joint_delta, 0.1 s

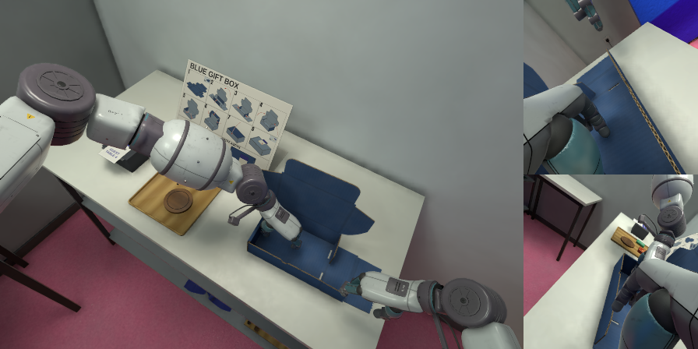R joints 52 57 -51 100 102 -69 -64, 581 -248 123, 0 7 -100, -2 100 7, 45, tips 20 13 152, 21 103 153, 9 54 93. L joints 95 32 -120 90 -72 22 138, 657 16 24, 8 1 -100, -14 99 0, 47, tips 21 -11 153, 21 -103 154, 8 -54 93. Torso joints 554. Camera 264 -98 883, 53 28 -80, 54 -84 7

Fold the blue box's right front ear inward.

R499500499499500500500501t500500500m500500500 L498500501499502500498499t500499500i500500500m500500500
